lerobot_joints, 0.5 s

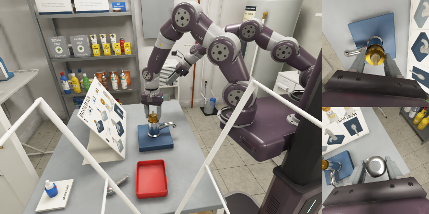R joints -36 56 -4 71 44 24 119, 553 250 227, 31 58 -75, 88 -47 0, 54. L joints 40 29 14 109 -1 28 -74, 344 429 145, 0 1 -100, 57 82 0, 49. Torso joints 734. Base. Camera -393 651 643, 81 -29 -50, -35 -94 -3
{"right_j1.pos": -36.0, "right_j2.pos": 55.7, "right_j3.pos": -3.6, "right_j4.pos": 71.5, "right_j5.pos": 44.2, "right_j6.pos": 24.4, "right_j7.pos": 118.7, "right_grip.pos": 58, "left_j1.pos": 39.8, "left_j2.pos": 28.7, "left_j3.pos": 13.5, "left_j4.pos": 109.2, "left_j5.pos": -0.7, "left_j6.pos": 28.3, "left_j7.pos": -74.3, "left_grip.pos": 52, "t1.pos": 734.1, "forward.pos": 0.0, "left.pos": 0.0, "turn_left.pos": 0.0}

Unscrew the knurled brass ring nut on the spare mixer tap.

{"right_j1.pos": -36.0, "right_j2.pos": 55.3, "right_j3.pos": -2.8, "right_j4.pos": 71.0, "right_j5.pos": 44.1, "right_j6.pos": 24.4, "right_j7.pos": 118.8, "right_grip.pos": 47, "left_j1.pos": 39.8, "left_j2.pos": 29.2, "left_j3.pos": 12.6, "left_j4.pos": 109.7, "left_j5.pos": -0.4, "left_j6.pos": 28.2, "left_j7.pos": -11.7, "left_grip.pos": 42, "t1.pos": 734.1, "forward.pos": 0.0, "left.pos": 0.1, "turn_left.pos": 0.0}
